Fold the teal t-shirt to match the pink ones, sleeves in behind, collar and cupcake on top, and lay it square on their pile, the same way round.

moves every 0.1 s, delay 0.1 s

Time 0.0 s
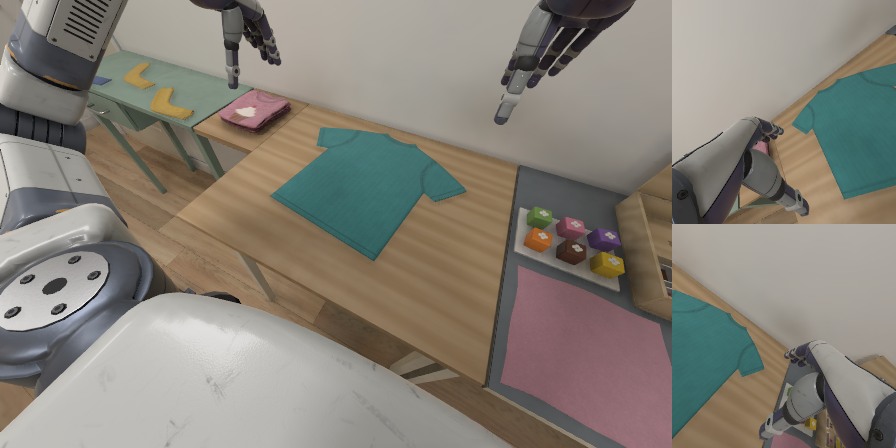C554 R561541330500600500548500588096t515488623i521606624m504606625r487607622l472604602e611517257 L464549369500600500452500412096t515512623i521394624m504394625r487393622l472396602e395552319 E529554

hold
B500503504
B500512515
B500524531
B501536547
B502545559
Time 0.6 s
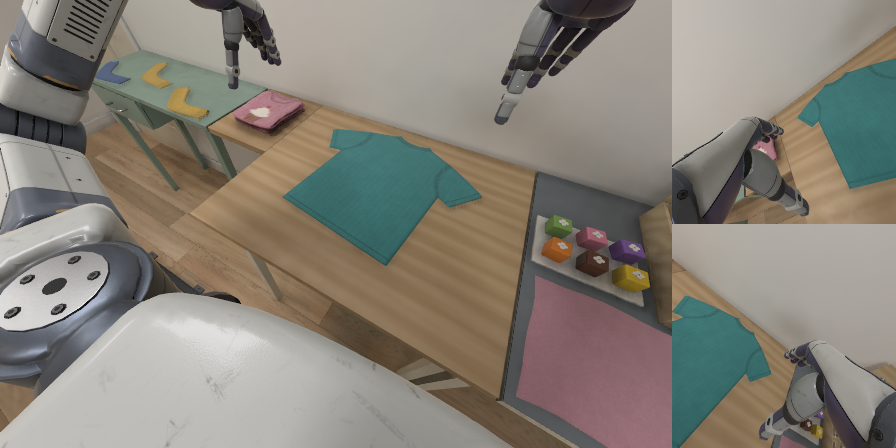C554 R560541330499600500548500588096t515488623i521606624m504606625r487607622l472604602e610517258 L464549369499600500452500412096t515512623i521394624m504394625r487393622l472396602e394552319 E529554

B504551568
B506555574
B509555576
B512552573
B514547568
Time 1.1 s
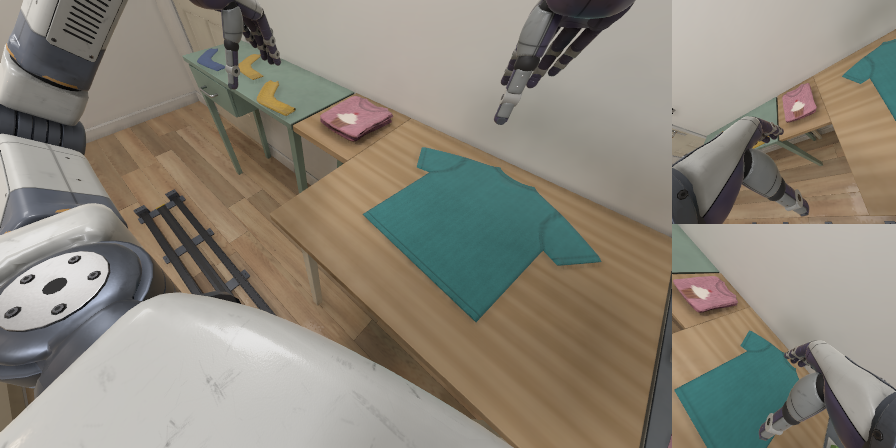C554 R561541330500600500548500588096t515488623i521606624m504606625r487607622l472604602e611516257 L464549369500600500452500412096t515512623i521394624m504394625r487393622l472396602e395552318 E529554

B514540560
B512530548
B508519533
B505509517
hold
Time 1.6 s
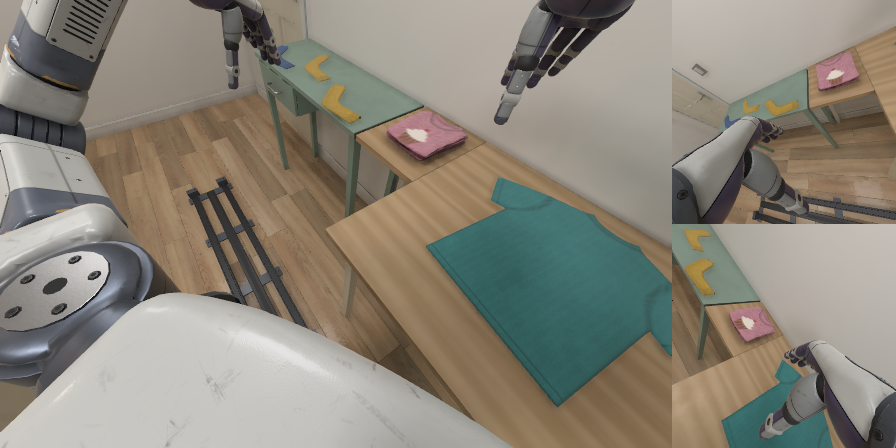C554 R561541330500600500548500588096t515488623i521606624m504606625r487607622l472604602e612516257 L464549369501600500452500412096t515512623i521394624m504394625r487393622l472396602e396552318 E529554

hold
hold
hold
hold
hold
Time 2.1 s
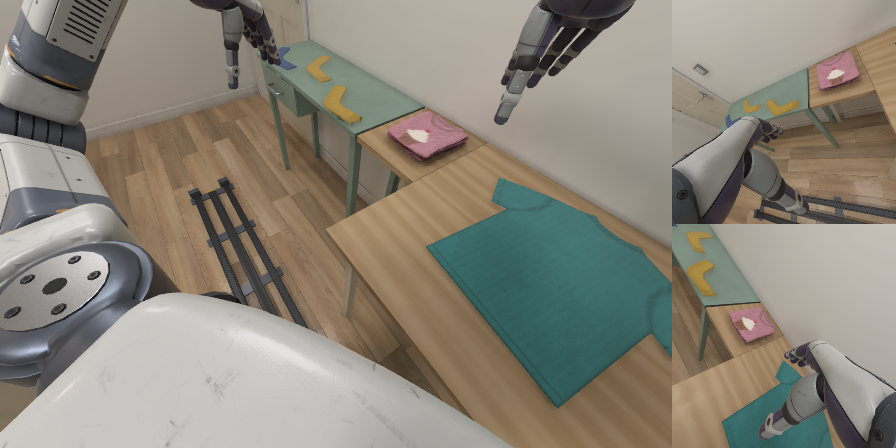C554 R561541330500600500548500588096t515488623i521606624m504606625r487607622l472604602e611517257 L464549369500600500452500412096t515512623i521394624m504394625r487393622l472396602e395552319 E529554

hold
hold
hold
hold
E489498
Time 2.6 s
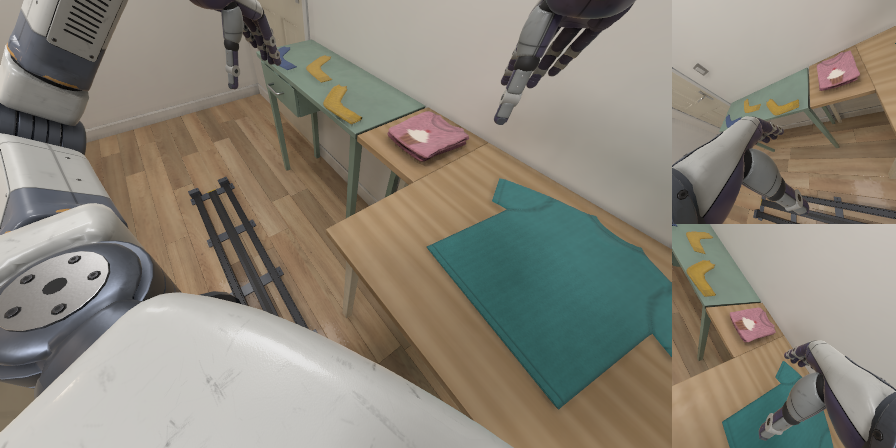C554 R561541330500600500548500588096t515488623i521606624m504606625r487607622l472604602e611517257 L464549369500600500452500412096t515512623i521394624m504394625r487393622l472396602e395552319 E529554

E463494
E429488
E396483
E375479
E370478
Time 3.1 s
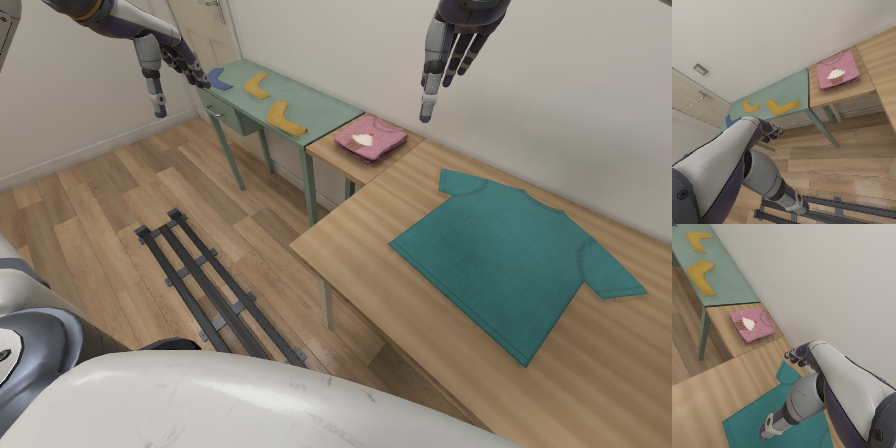C551 R521543343500600500514500599096t515488623i521606624m504606625r487607622l472604602e594518293 L417550346500600500486500401096t515512623i521394624m504394625r487393622l472396602e370553274 E508550

E382480
E410485
E445491
hold
R500500501 L500500501
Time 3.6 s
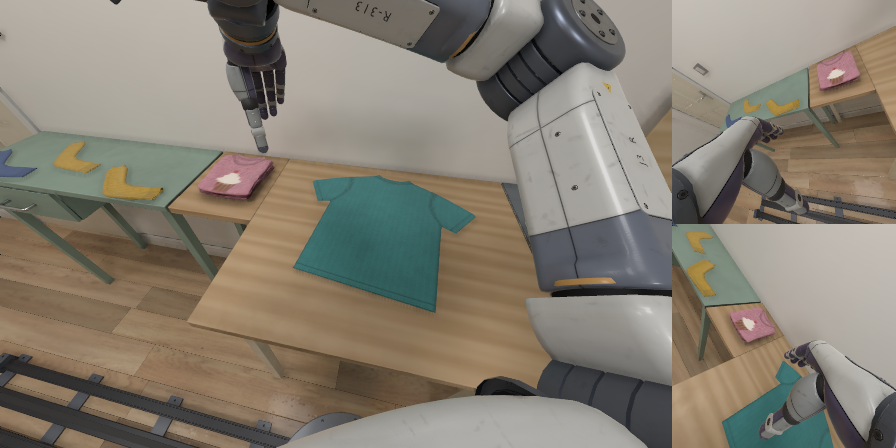C546 R469545339500600500470500595096t515488623i521606624m504606625r487607622l472604602e556520325 L373552297500600500530500405096t515512623i521394624m504394625r487393622l472396602e362555211 E483546

hold
hold
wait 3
R499501499499500501500
R496503497497500502500
R493506494494499504500e500502501
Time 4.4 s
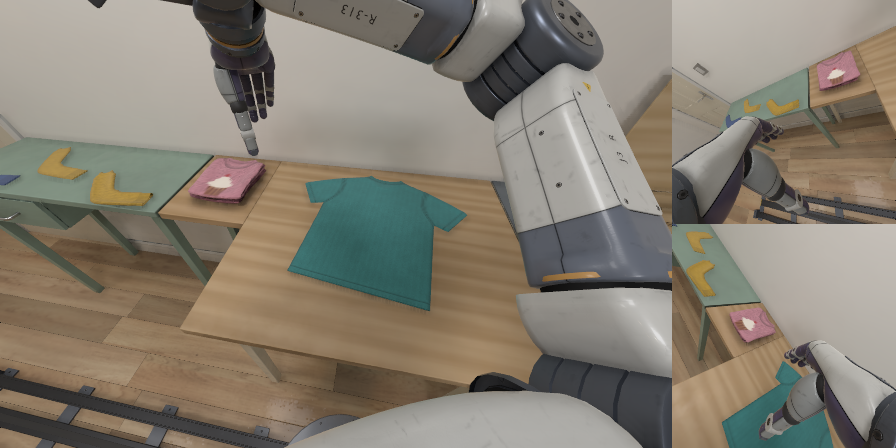C546 R467545339499600499469500595096t515488623i521606624m504606625r487607622l472604602e555520326 L373552295500600500531500405096t515512623i521394624m504394625r487393622l472396602e362555210 E482546

R489508490491499506500e501502501
R486510487488499508500e502502501
R483511483485499510500e501504502
R480511480481500512500e502505502
R477510476477501514500e502507503
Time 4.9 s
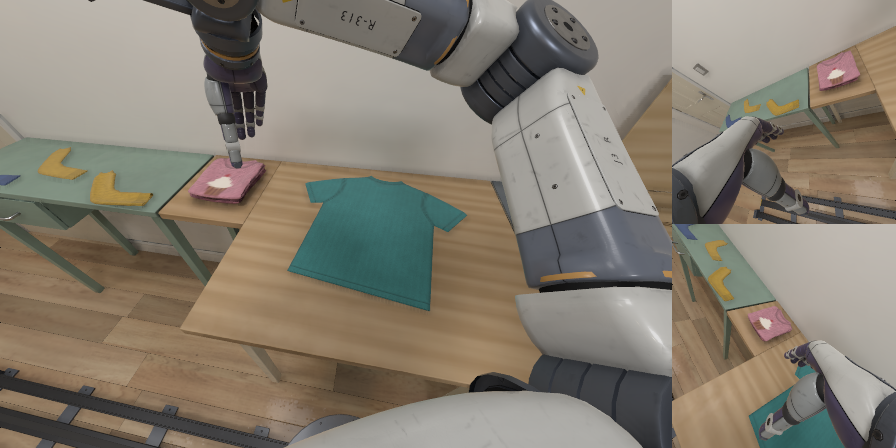C546 R460549332487597480466514593096t515488623i521606624m504606625r487607622l472604602e555522327 L373552295500600500531500405096t515512623i521394624m504394625r487393622l472396602e362555210 E482546

R475507473474503516500e503508503
R473502470470504518500e503510504
R472497470466507519500e503510504
R472490472462509519500e503510504
R472483476458512519500e504511504
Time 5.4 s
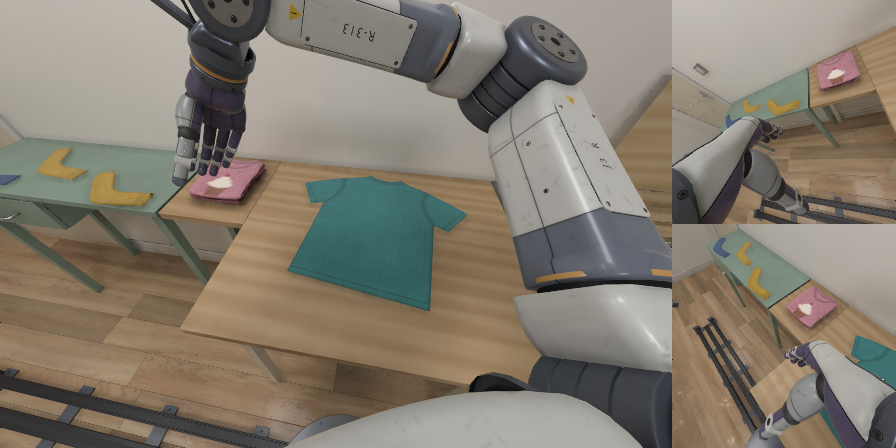C546 R446550316459569440464548580096t515488623i521606624m504606625r487607622l472604602e556526328 L373552295500600500531500405096t515512623i521394624m504394625r487393622l472396602e362555210 E482546

R471475482454515519500e504512504
R472469492451518519500e504513504
R474464505448521518500e504513504
R477463520445523517500e505514504
R480465535441526516500e504514504
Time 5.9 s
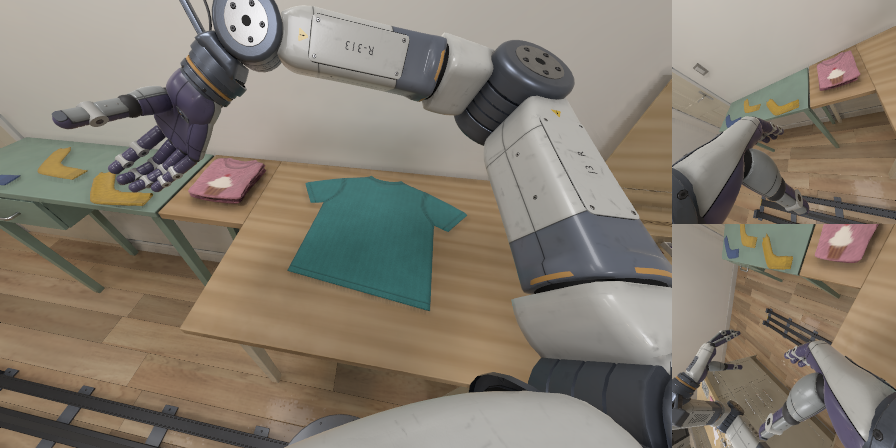C546 R431532311428494431459584535096t515488623i521606624m504606625r487607622l472604602e558532330 L373552295500600500531500405096t515512623i521394624m504394625r487393622l472396602e362555210 E482546

R485472551440528514500e504515504
R491482567438530512500e503516504
R499496579437531511500e505515503
R507513587436533510500e505515503
R514527587437533509500e505513502
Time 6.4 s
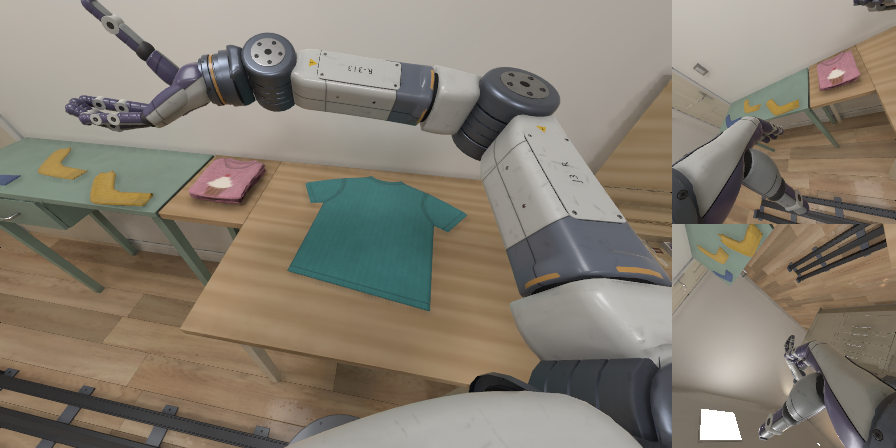C546 R426521344420441512441575470096t515488623i521606624m504606625r487607622l472604602e560539332 L373552295500600500531500405096t515512623i521394624m504394625r487393622l472396602e362555210 E482546

R519531578439532510500e502512502
R519524560442528511500e499506501
R516512539446524512500e495503501
R513506522448520513500 L500500499
R510509510449518512500
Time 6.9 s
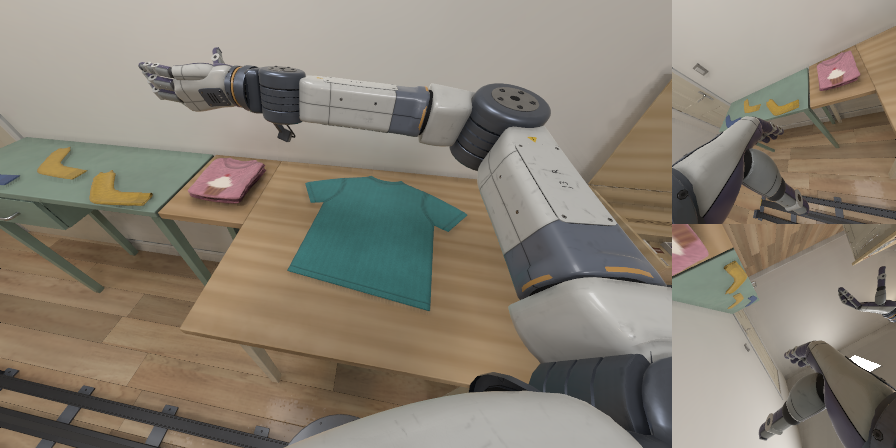C546 R435533378453484587412519456096t515488623i521606624m504606625r487607622l472604602e559542332 L373552295500600500531500405096t515512623i521394624m504394625r487393622l472396602e362555210 E482546

R509513501450516510500e492498500
R508517493453514507500e492499500
R507520484454512504500e492499500
R506519477457510502500e493499500
R506517472459509501500
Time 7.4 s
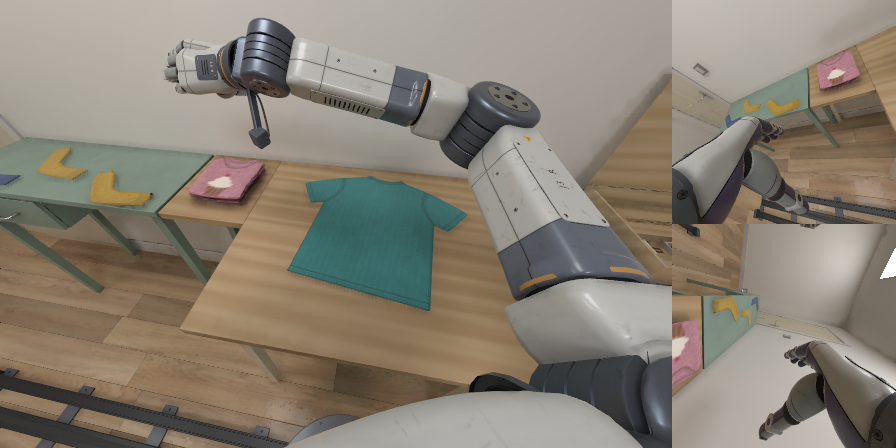C546 R440544375473553581404480482096t515488623i521606624m504606625r487607622l472604602e555541332 L373552295500600500531500405096t515512623i521394624m504394625r487393622l472396602e362555210 E482546

R510518474461509499500
R522526490461512498500e503509501
R540538518463518497500e511523503
R554548540467522497500e519531503
R557549545474522497500e520530502
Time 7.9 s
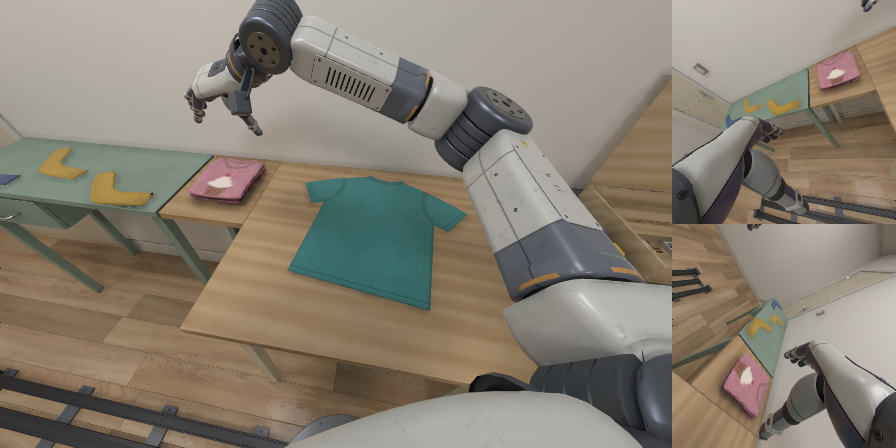C546 R453559371488593536404481519096t515488623i521606624m504606625r487607622l472604602e558548334 L373552295500600500531500405096t515512623i521394624m504394625r487393622l472396602e363555210 E482546

R552545537479519497500e518527500
R545539528483516497500
R538533521486513497500
R529525515489509498500
R521518509492507498500
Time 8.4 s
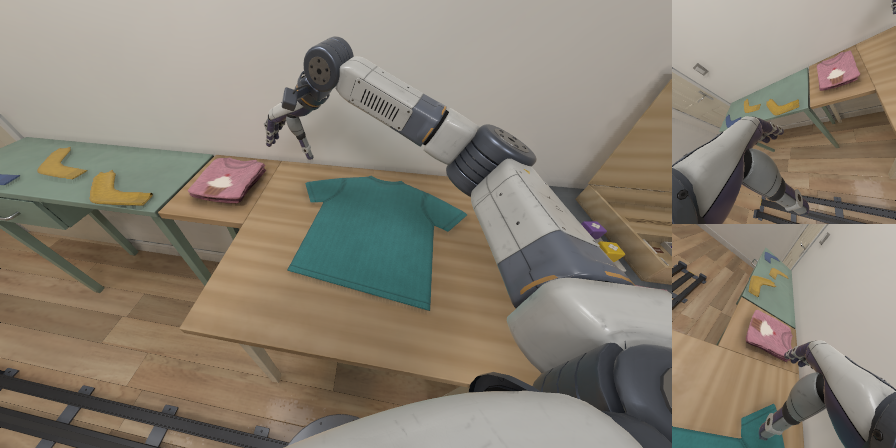C546 R476579385499600505413496549096t515488623i521606624m504606625r487607622l472604602e566558333 L373552295500600500531500405096t515512623i521394624m504394625r487393622l472396602e362555210 E482546

R511510505496504499500
R504504502
hold
hold
Rt500501500i500499500m500499500r500499500l500499500 L502500501t500499500i500501500m500501500r500501500
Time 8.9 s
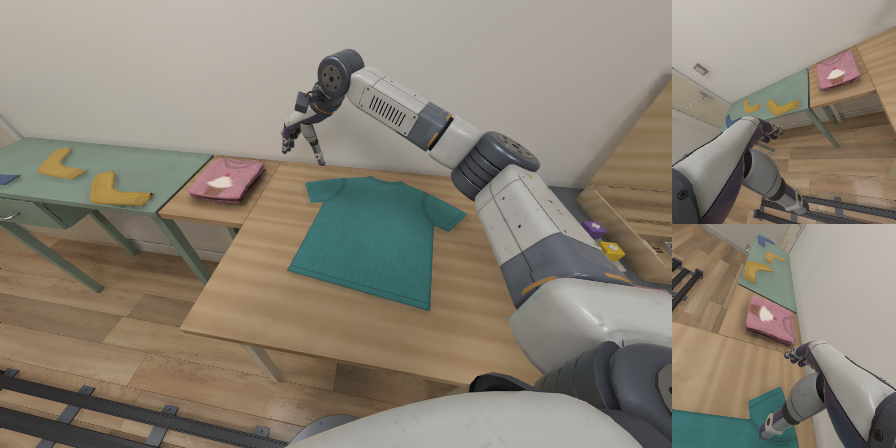C546 R480583387500600500416500554096t515488623i521606624m504606625r487607622l472604602e567559333 L373552295500600500531500405096t515512623i521394624m504394625r487393622l472396602e362555210 E482546

R501501501 L509502503500503500500
R501503503t500502501i500498501m500498500r500498500l500499501 L516505505500506500500t500498501i500502501m500502500r500502500l500501501
R501505504t500501500i500499500l500498501 L523508507500508500500t500499500i500501500
R501505505t500502501i500498501m500498500r500498500l500497502 L526508509500509500500t500498501i500502501m500502500r500502500l500502501
R501505505m500498500l500499501 L528509510500510500500
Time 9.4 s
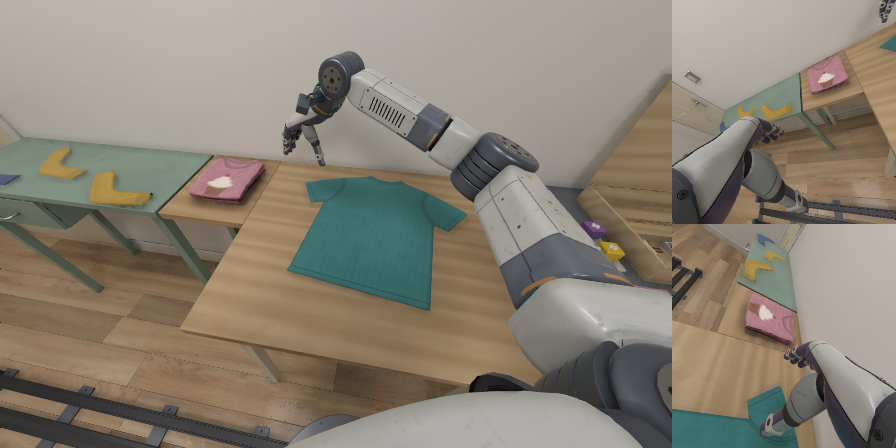C546 R481585388500600500416500553096t515490624i521603625m504604625r488604622l472601604e567560333 L381555298500600500522500402096t515510624i521397625m504396625r488396622l472397603e362556213 E482546

R501505506t500502501i500498501m500497500r500498500l500498501 L529509510500511500500t500498501i500502501m500503500r500503500l500502501
R501506506r500498500l500499500 L532510510500512500500r500502500
R501506506t500503500i500497500m500497500r500497500l500499501 L533511510500513500500t500497500i500503500m500503500r500503500
R501507506t500507501i500499500m500499500 L535512511500514499500t500493501i500501500m500501500l500501501
R502507507t500503500i500499500m500496500r500497500l500501500 L535512512500514499500t500497500i500501500m500503500r500503500l500499500
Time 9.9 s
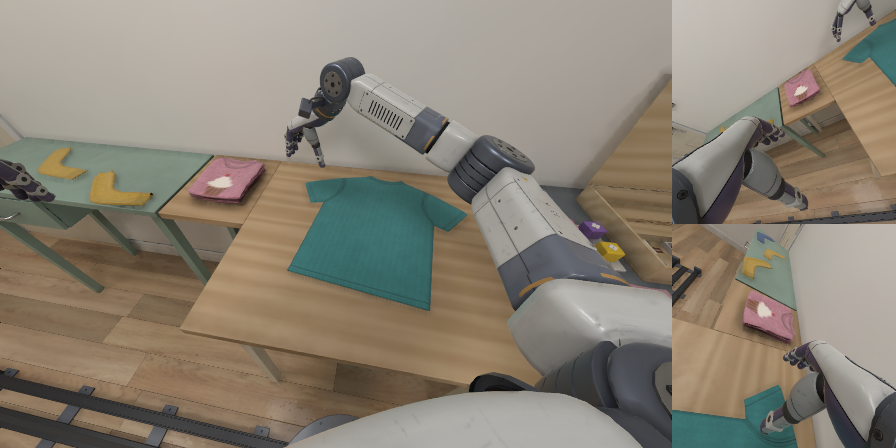C546 R481587391500600500415500553090t515495625i521600626m504600625r488601622l472600604e566561333 L396560303500600500501500400090t515505625i521400626m504399625r488399622l472399604e363559220 E482546

R502508507t500505501i500498500m500498500l500498501 L535512512500514500500t500495501i500502500l500503501
R501508507t500512501i500492501m500495500r500496500l500496502 L536513512500515500500t500488501i500507501m500505500r500504500l500504502e503504520
R501508507t500501499i500497499m500497500l500497501 L537514512500516500500t499500500i500501500m500501500
R502508507t500505500i500498500m500497500r500496500l500496502 L538514512500516499500t500493500i500503500m500503500r500504500l500501501
R502508507t500496499i500499499m500497500l500499501 L538515512500516500500t500504499i500501499m500503500
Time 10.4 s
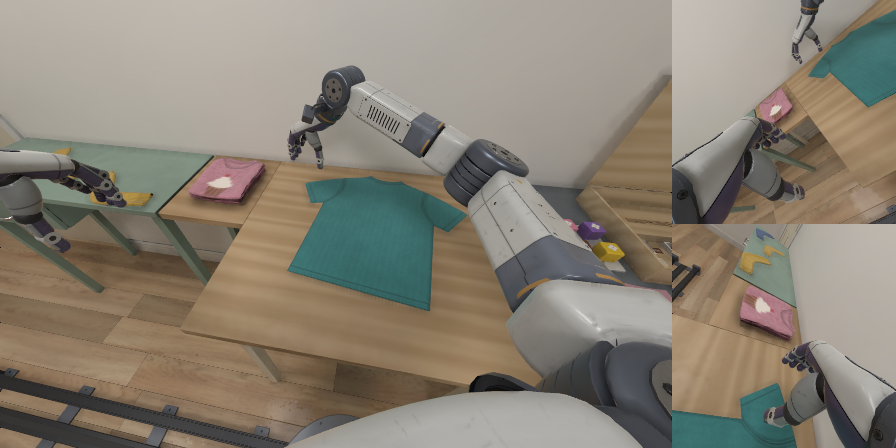C546 R482592394500600500415500553078t515502625i521595626m504595625r488596622l472597606e565563333 L414566309500600500476500403079t515498626i521404626m504403625r488404622l472404607e364562231 E482546

R502509507t500506500i500497500m500497500r500496500l500497502 L537515512500517500500t500501499i500502499m500505500r500504500l500503501
R501509507t500499499m500497500 L537515513500517500500t500502499i500502499l500502501
R501509507t500505500i500497500m500498500r500496500l500496501 L536515512500518499500t500494500i500503500r500504500l500503501
R501508507t500516500i500491501m500494500r500497500 L536515512500518499500t500481500i500510501m500505500
R502508506t500503500i500496500r500495500l500497501 L535516511500518500500t500497500i500505500m500505500r500504500l500504501
